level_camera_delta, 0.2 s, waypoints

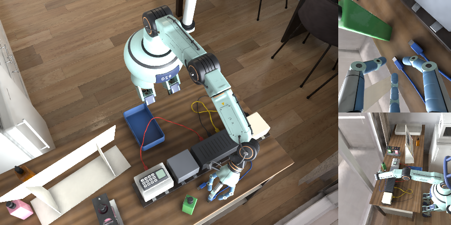R 184 1149 296, -44 77 -46, 53 64 56, 43, tips 0 -30 147, 26 15 147, -26 15 147. Base. Camera 1190, 0 86 51, 100 0 0

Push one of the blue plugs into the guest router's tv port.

R499504499499499500499t500500500i500500499m500500500 B500500500
